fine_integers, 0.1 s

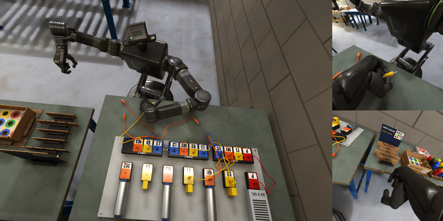R 421 -320 985, 0 26 -97, 100 0 0, 12, tips 18 27 106, 17 66 108, 7 43 74, -10 40 66, -21 39 59. L 391 170 834, -47 19 -86, 38 92 0, 0, tips 18 -35 106, 18 -57 108, 7 -43 69, -10 -40 61, -21 -40 56. Base. Camera 878 362 1742, -47 -9 -88, -33 94 8
42137,-32012,98492,-20856,-20801,-2760,1234,1754,2746,10585,1725,6649,10796,666,4311,7427,-993,3969,6568,-2109,3918,5931,39068,16988,83425,-5140,-25685,-1359,13,1796,-3520,10574,1845,-5725,10756,664,-4341,6941,-972,-4042,6138,-2098,-3966,5566,0,0,0

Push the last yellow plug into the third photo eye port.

42106,-32023,98501,-20863,-20809,-2755,1288,1749,2741,10586,1727,6698,10779,666,4340,7394,-998,3972,6584,-2133,3898,5869,39888,17232,86646,-5141,-25684,-1371,17,1891,-4520,10051,2072,-4653,10141,664,-4341,6641,-972,-4042,5838,-2098,-4066,5366,-1,3,-1
